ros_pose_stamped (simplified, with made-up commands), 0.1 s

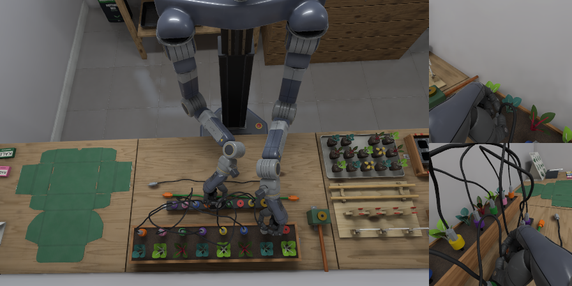R 573 -104 74, 68 17 -71, 24 -97 0, 0, tips 18 35 106, 18 58 108, 6 43 74, -10 40 66, -22 39 59. L 682 72 137, 55 -44 -71, -63 -78 0, 0, tips 18 -36 107, 18 -58 108, 6 -43 74, -10 -40 66, -22 -39 60. Base. Camera 734 -60 1143, -37 -4 -93, 2 100 -5
right_pose: {position: {x: 0.5726, y: -0.1036, z: 0.0737}, orientation: {x: -0.918, y: -0.111, z: -0.379, w: 0.045}}
right_gripper: {position: 0.0000}
right_thumb: {thumb_x: 0.0176, thumb_y: 0.0355, thumb_z: 0.1061}
right_index: {index_x: 0.0184, index_y: 0.0577, index_z: 0.1080}
right_middle: {middle_x: 0.0064, middle_y: 0.0431, middle_z: 0.0740}
right_ring: {ring_x: -0.0100, ring_y: 0.0402, ring_z: 0.0660}
right_little: {little_x: -0.0218, little_y: 0.0389, little_z: 0.0595}
left_pose: {position: {x: 0.6817, y: 0.0718, z: 0.1365}, orientation: {x: 0.871, y: -0.308, z: 0.361, w: 0.125}}
left_gripper: {position: 0.0001}
left_thumb: {thumb_x: 0.0176, thumb_y: -0.0356, thumb_z: 0.1066}
left_index: {index_x: 0.0183, index_y: -0.0581, index_z: 0.1080}
left_middle: {middle_x: 0.0061, middle_y: -0.0434, middle_z: 0.0739}
left_ring: {ring_x: -0.0101, ring_y: -0.0401, ring_z: 0.0659}
left_little: {little_x: -0.0215, little_y: -0.0393, little_z: 0.0595}
base: {forward: 0.0000, left: 0.0000, turn_left: 0.000}

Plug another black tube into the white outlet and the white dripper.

right_pose: {position: {x: 0.5726, y: -0.1035, z: 0.0670}, orientation: {x: -0.918, y: -0.112, z: -0.377, w: 0.045}}
right_gripper: {position: 0.0004}
right_thumb: {thumb_x: 0.0176, thumb_y: 0.0395, thumb_z: 0.1031}
right_index: {index_x: 0.0193, index_y: 0.0507, index_z: 0.1040}
right_middle: {middle_x: 0.0064, middle_y: 0.0431, middle_z: 0.0720}
right_ring: {ring_x: -0.0100, ring_y: 0.0402, ring_z: 0.0640}
right_little: {little_x: -0.0208, little_y: 0.0389, little_z: 0.0575}
left_pose: {position: {x: 0.6818, y: 0.0719, z: 0.1317}, orientation: {x: 0.872, y: -0.308, z: 0.361, w: 0.125}}
left_gripper: {position: 0.0000}
left_thumb: {thumb_x: 0.0176, thumb_y: -0.0366, thumb_z: 0.1066}
left_index: {index_x: 0.0183, index_y: -0.0571, index_z: 0.1080}
left_middle: {middle_x: 0.0061, middle_y: -0.0434, middle_z: 0.0749}
left_ring: {ring_x: -0.0101, ring_y: -0.0401, ring_z: 0.0669}
left_little: {little_x: -0.0205, little_y: -0.0393, little_z: 0.0595}
base: {forward: 0.0001, left: 0.0001, turn_left: 0.000}
